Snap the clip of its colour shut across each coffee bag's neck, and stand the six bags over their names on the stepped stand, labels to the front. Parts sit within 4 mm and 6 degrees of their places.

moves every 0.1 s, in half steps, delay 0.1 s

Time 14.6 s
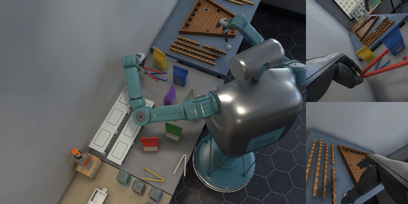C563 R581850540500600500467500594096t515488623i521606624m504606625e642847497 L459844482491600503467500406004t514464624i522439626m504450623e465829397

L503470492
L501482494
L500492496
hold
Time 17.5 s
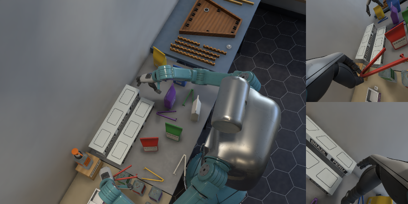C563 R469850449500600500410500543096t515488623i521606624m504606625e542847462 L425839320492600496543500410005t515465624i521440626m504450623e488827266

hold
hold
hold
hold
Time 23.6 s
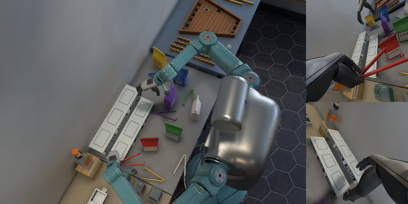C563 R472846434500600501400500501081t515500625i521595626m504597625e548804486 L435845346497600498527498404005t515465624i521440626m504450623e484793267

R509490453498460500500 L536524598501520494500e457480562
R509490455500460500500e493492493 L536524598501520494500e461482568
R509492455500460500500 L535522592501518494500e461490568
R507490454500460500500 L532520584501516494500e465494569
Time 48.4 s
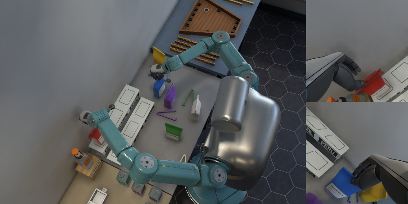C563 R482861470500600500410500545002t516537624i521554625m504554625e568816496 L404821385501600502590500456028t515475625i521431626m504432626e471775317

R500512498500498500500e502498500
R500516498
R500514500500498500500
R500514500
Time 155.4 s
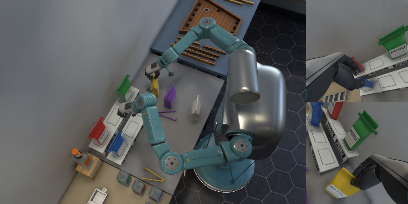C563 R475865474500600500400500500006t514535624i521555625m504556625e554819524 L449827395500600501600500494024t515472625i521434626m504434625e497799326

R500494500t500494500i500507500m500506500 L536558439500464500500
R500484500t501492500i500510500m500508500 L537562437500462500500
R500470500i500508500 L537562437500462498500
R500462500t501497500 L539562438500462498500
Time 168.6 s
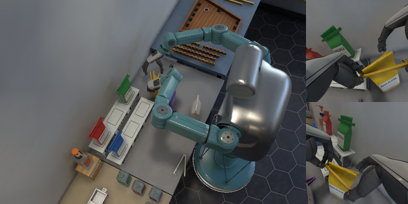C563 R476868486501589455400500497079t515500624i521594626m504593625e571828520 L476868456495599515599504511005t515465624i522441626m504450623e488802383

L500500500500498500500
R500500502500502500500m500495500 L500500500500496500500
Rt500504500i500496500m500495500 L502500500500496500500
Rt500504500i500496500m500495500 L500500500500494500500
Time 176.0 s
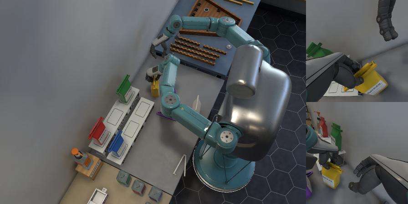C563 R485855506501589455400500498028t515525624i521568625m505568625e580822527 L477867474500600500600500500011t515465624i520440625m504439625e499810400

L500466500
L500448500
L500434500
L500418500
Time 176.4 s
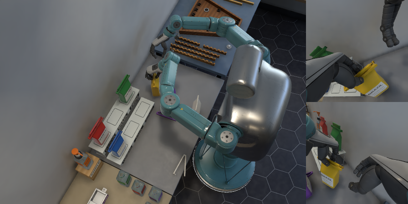C563 R485855506501589455400500498028t515525624i521568625m505568625e580822527 L477859474500600500600500500011t515465624i520440625m504439625e498805400

L500404500e502442496
L500396498e506434499
L500394496e508436497
L501404488500502500500e503446490
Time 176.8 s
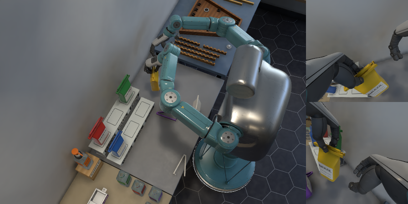C563 R485855506501589455400500498028t515525624i521568625m505568625e580822527 L477837473500600501600500500011t515465624i520440625m504439625e499793400

L502418476e496446478
L502434460500504500500
L504452444500506500500
L506468426498508500500
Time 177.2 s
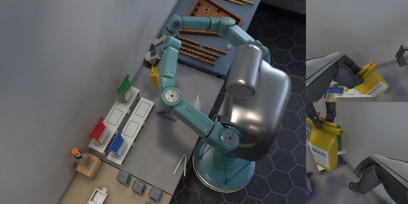C563 R485855506501589455400500498028t515525624i521568625m505568625e580822527 L477823466500600501600500497011t515465624i520440625m504439625e496784392

L505482410498510500500e463470408
L504490400500512500500e465470392
L503496392500512498500e467486388
L495500391498512498500e472502384
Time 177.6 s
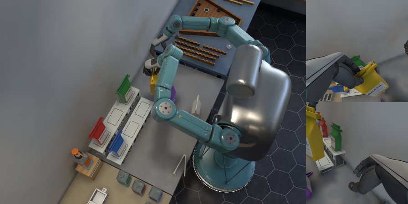C563 R485855506501589455400500498028t515525624i521568625m505568625e580822527 L478820449499600501600501490011t515465624i520440625m504439625e489780371

L485500394498514500500e479510387
L472500401498514500500e488512384
L459500409498514498500
L446500424498516498500
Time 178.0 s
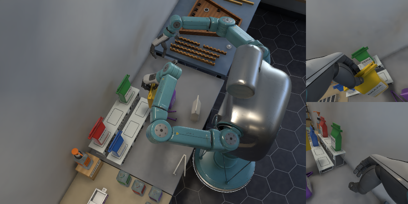C563 R485855506501589455400500498028t515525624i521568625m505568625e580822527 L474820427499600500598501480011t515465624i520440625m504439625e486783348

L432500441500516500500
L418500459500514500500
L404498474500512500500
L397498489500512500500
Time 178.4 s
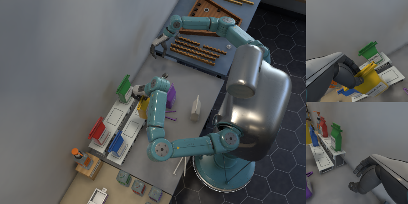C563 R485855506501589455400500498028t515525624i521568625m505568625e580822527 L459820416500600500595500470011t515465624i520440625m504439625e486788336

L392500499500512500500
L393500505500512502500
L397500505500512502500
L407504506500512502500
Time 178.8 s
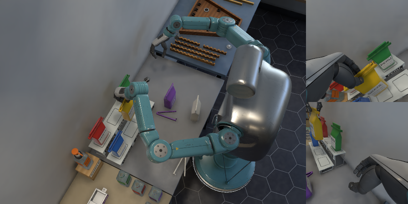C563 R485855506501589455400500498028t515525624i521568625m505568625e580822527 L437821415501600500592499462011t515465624i520440625m504439625e485790340

L421512506500510502500
L441520506500506502500
L461526504500504502500
L479526504
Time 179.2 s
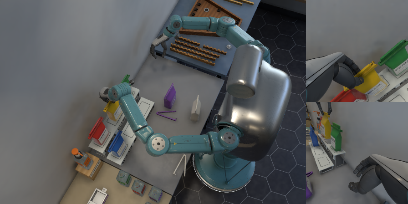C563 R485855506501589455400500498028t515525624i521568625m505568625e580822527 L422824416501600499590499456011t515465624i520440625m504439625e483793347

L492522501
L498514502
L500504500502500500500
hold
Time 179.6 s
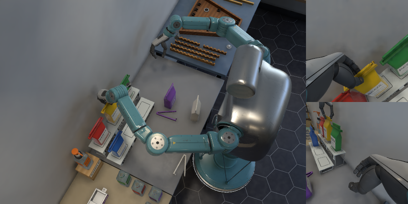C563 R485855506501589455400500498028t515525624i521568625m505568625e580822527 L420828416500600500590500456011t515465624i520440625m504439625e483795347

L502498500
hold
hold
hold
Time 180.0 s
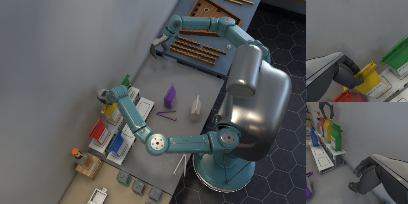C563 R485855506501589455400500498028t515525624i521568625m505568625e580822527 L420828416500600500590500456011t515465624i520440625m504439625e483795347

L500502500
L498508500
L498516502502500498500
L496520502502498498500
L498518502
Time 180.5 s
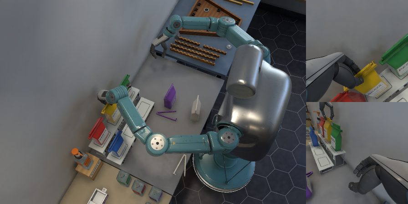C563 R485855506501589455400500498028t515525624i521568625m505568625e580822527 L420830417501600501590500456011t515465624i520440625m504439625e483797347

L500514500502500500500
L502512500
L502510500
L502508502
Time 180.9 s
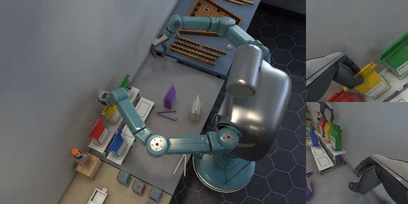C563 R485855506501589455400500498028t515525624i521568625m505568625e580822527 L420833417501600502590500456011t515465624i520440625m504439625e483798346

L502506502
hold
hold
L500502500
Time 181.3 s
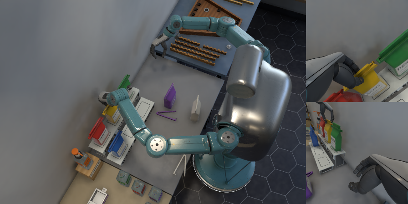C563 R485855506501589455400500498028t515525624i521568625m505568625e580822527 L420834417501600502590500456011t515465624i520440625m504439625e483798346

hold
hold
R503500492502502498500t500503500i500496500m499497500 Lt501491497i500506498m500503499
R506498481506506499500 Lt500499500i500501500m500501500
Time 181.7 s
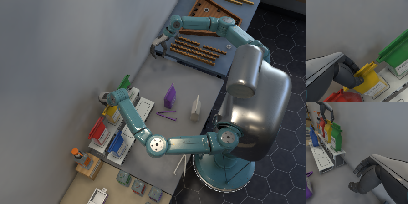C563 R485855506501589455400500498028t515525624i521568625m505568625e580822527 L420835417501600502590500456011t515465624i520440625m504439625e483799346

R510496459510510501500 Lt500501500i500499500m500499500
R516494439514514499500t500499500i500501500m500499500 Lt500501500i500498500m500498500
R523494418520520498500t500507499i500496499m500497499 Lt500502500i500498500m500497500
R526494402524524496500t500500501i500499500m500499500 L500498498t500502500i500497500m500497500
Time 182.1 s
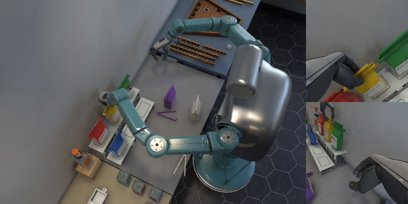C563 R488855497498593463400501506023t515527624i521565625m504565625e583820529 L420835417501600502590500456015t515468624i521438626m504437625e483799346

R527494392524526496500t500503500i500498500m500498500 L500492498t500507500i500494500m500495500
R527492390525528495500t501514496i499491497m501495498 L500484500t500506500e500484504
R528492388527528493500t500500501i500501500m500501500 L500470500
R527492390525528493500t500497501i500503501 L500458500
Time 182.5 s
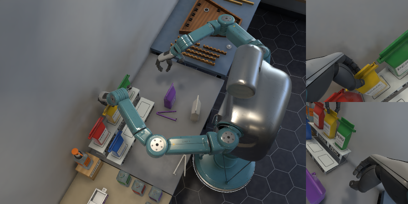C563 R493854475496598481403501525009t516536622i521559623m504561624e573817524 L420832417501600502590500456026t515474624i521433626m504433625e483796346

R524492402523526494500t499492502 L500452500
R521498416519522494500 L500454500
R514512439515516493500 L500464500
R510524459511510493500 L500478500
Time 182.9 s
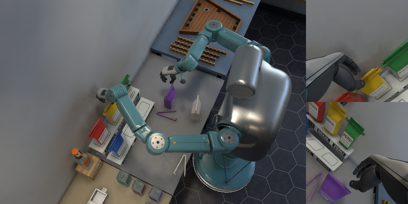C563 R498853456498600497409500541020t515530624i521564625m504564625e556816510 L420823417501600502590500456027t515474624i521432626m504432625e484792348

R504528480e482504478 L500490500
R503524492
R500514500
hold
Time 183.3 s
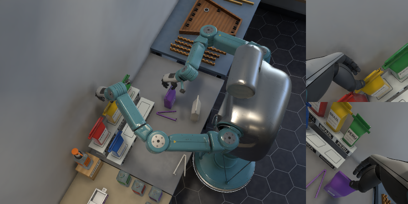C563 R499858453501600500410500544020t515529624i521564625m504564625e554817507 L420821417501600502590500456027t515474624i521432626m504432625e484792349

L500500500
hold
hold
R500506500
R500512500
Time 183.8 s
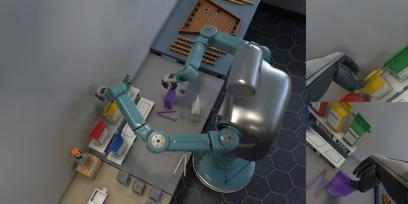C563 R499859453500600500410500544020t515529624i521564625m504564625e554817507 L420821417501600502590500456027t515474624i521432626m504432625e484792349

R500522502500502502500
R500528502
R500526500
R500518500
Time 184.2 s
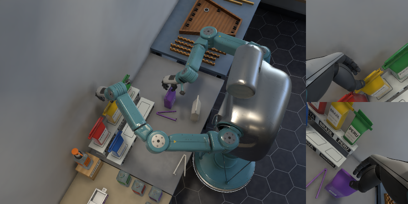C563 R499864453500600500411500545020t515529624i521564625m504564625e555820507 L420821417501600502590500456027t515474624i521432626m504432625e484792349

hold
hold
hold
Rt500505500i500495500m500496500
hold
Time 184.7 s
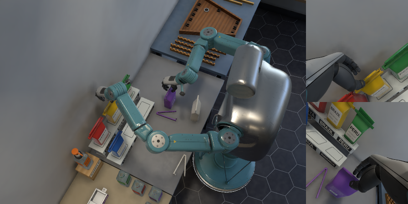C563 R499865453500600500411500545019t515530624i521564625m504564625e555821507 L420821417501600502590500456027t515474624i521432626m504432625e484792349

Ri500495500m500496500
Rt500504500i500495500m500496500
Rt500504500i500495500m500496500
Ri500495500m500496500
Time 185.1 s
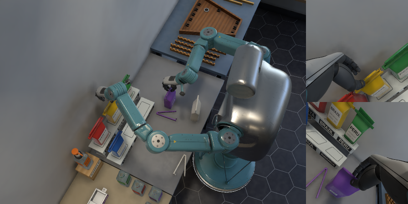C563 R499865453500600500411500545007t515536624i521557626m504558625e555820507 L420821417501600502590500456027t515474624i521432626m504432625e484792349

Rt500504500i500494500m500495500
Rt500499500i500499499m500495500
Rt500501500i500497499m501500500
Rt500506498i500496498m500500499
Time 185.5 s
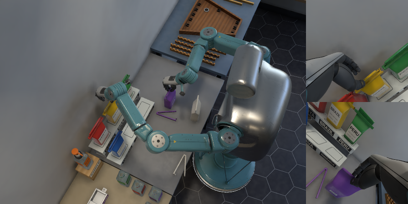C563 R499865453500600500411500545005t515535625i521555626m504555626e555820507 L420821417501600502590500456027t515474624i521432626m504432625e484792349

R500502500t501511497i500494498m500500499
Rt501512496i499493497m500498498
R500498500m500497499
R500492500t501510497i499493498
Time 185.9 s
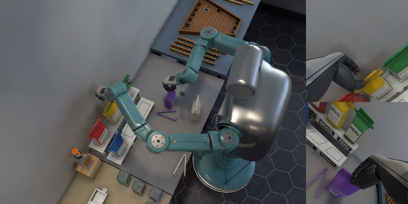C563 R499865453500600500411500545003t515538624i521555625m504556625e555821507 L420821417501600502590500456027t515474624i521432626m504432625e484792349

R500482500
R498470496500498500500t501509497
R497464490500494500500
R494464479500488500500
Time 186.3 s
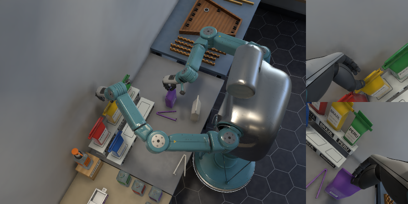C563 R499860452500600500410500543003t515538624i521554626m504556625e554818507 L420821417501600502590500456027t515474624i521432626m504432625e484792349

R489466467500482500500
R487470454500478500500e480476480
R483472446500472500500
R480474438500468500500
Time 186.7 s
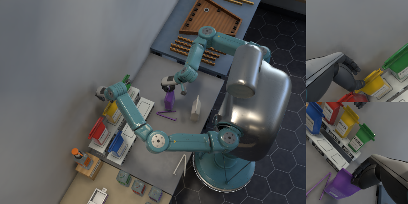C563 R496854443500600500404500528002t515538624i521554626m504556625e550814503 L420821417501600502590500456027t515474624i521432626m504432625e484792349

R479476433498466500500
R479484429498464500500
R479494429500462500500
R479504427500462500500
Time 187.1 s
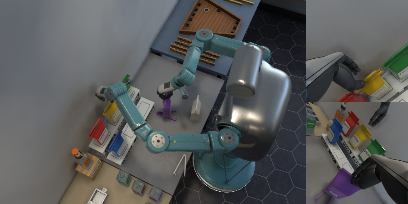C563 R492850429500600500400500503002t515538624i521554626m504556625e545812495 L420821417501600502590500456027t515474624i521432626m504432625e484792349

R479514431500464502500e484502464
R480522438498468502500
R483524446498472500500
R487524454498476500500e491506475
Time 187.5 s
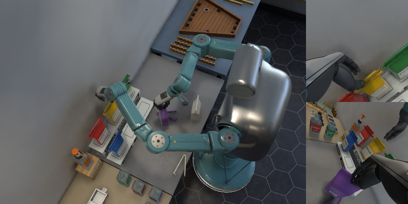C563 R488854416500600500402500480002t515538624i521554626m504556625e542814488 L420821417501600502590500456027t515474624i521432626m504432625e484792349

R490522465500480502500e492492481
R491522473500486502500e493490485
R496520481500492500500e495498487
R499518492e499506494
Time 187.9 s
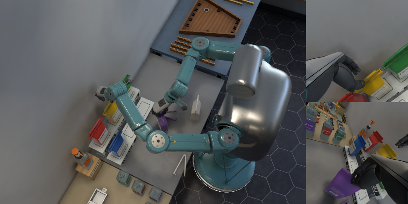C563 R486859410500600500405500469003t515538624i521554626m504556625e541813484 L420821417501600502590500456027t515474624i521432626m504432625e484792349

R500512498498498500500e500506500
hold
R500500502500500500500
hold
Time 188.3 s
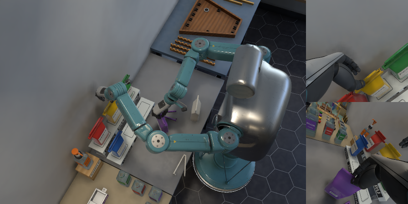C563 R486861410500600499405500468002t515538624i521554626m504556625e541814484 L420821417501600502590500456027t515474624i521432626m504432625e484792349

hold
R500502500500502500500
R498504500
R496510500500506500500
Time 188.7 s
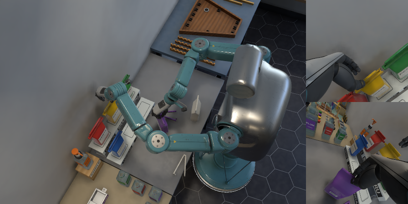C563 R486861410500600499405500469002t515538624i521554626m504556625e541814484 L420821417501600502590500456027t515474624i521432626m504432625e484792349

R496512500498508500500
R498514500
R498514500
R498510500500502500500
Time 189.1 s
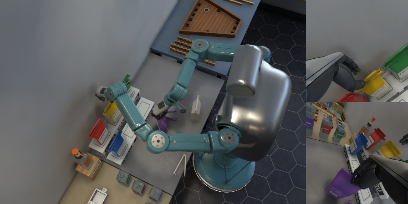C563 R485864410500600499404500473002t515538624i521554626m504556625e541816483 L420821417501600502590500456027t515474624i521432626m504432625e484792349

R500506498
hold
R502504500
hold
R500504500
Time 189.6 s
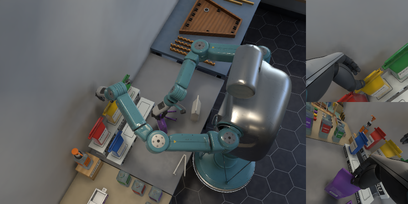C563 R485865409500600498404500473002t515537624i521554626m504555625e541816483 L420821417501600502590500456027t515474624i521432626m504432625e484792349

hold
Rt501505499i500497499m500498499
R500506500500498500500t500500501i500500501m500499500
Rt500499500i500501500m500501500
Rt500499499i500502499m500502500
Rt500498499i500502499m500503500
Rt500497499i500505499m500504500
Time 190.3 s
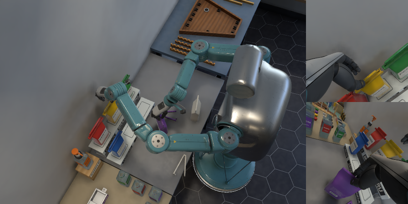C563 R485865409500600499404500473006t515535624i521555626m504557625e541817483 L420821417501600502590500456027t515474624i521432626m504432625e484792349

R500494500t500491500i500512499m500509500
R500486500
R500470502
R500456504i500502500
